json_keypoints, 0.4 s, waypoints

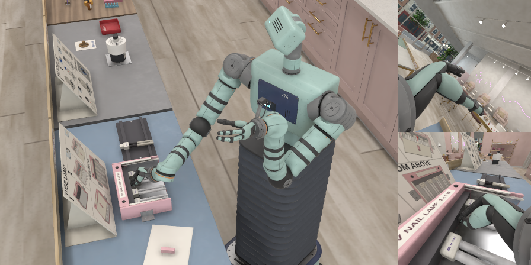R 553 -349 34, 58 -34 -74, -51 -86 0, 0, tips 7 40 101, 16 37 103, 5 37 60. L 525 112 566, 66 -74 12, -70 -67 -24, 81, tips 13 10 103, 18 -89 104, 3 -89 105. Base. Camera 1397 911 1514, -54 -55 -63, -70 71 -2
{"right": {"points": [483.7, -308.2, 123.2, 558.2, -340.7, 34.3, 547.9, -357.9, 34.3], "thumb": [7.3, 40.0, 101.4], "index": [15.6, 37.0, 102.9], "middle": [5.5, 36.9, 59.7]}, "left": {"points": [445.2, 200.9, 551.6, 489.7, 78.6, 554.2, 560.2, 146.2, 578.4], "thumb": [12.7, 10.3, 103.3], "index": [17.8, -89.0, 104.3], "middle": [3.4, -89.5, 105.3]}, "base": [0.0, 0.0, 0.000]}

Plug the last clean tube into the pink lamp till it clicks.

{"right": {"points": [484.0, -307.8, 126.4, 558.5, -340.3, 37.5, 548.1, -357.8, 37.4], "thumb": [10.9, 36.0, 101.9], "index": [16.0, 40.6, 104.6], "middle": [5.5, 36.9, 57.6]}, "left": {"points": [445.1, 200.8, 551.7, 489.6, 78.6, 554.3, 560.1, 146.1, 578.4]}, "base": [0.1, 0.0, 0.000]}
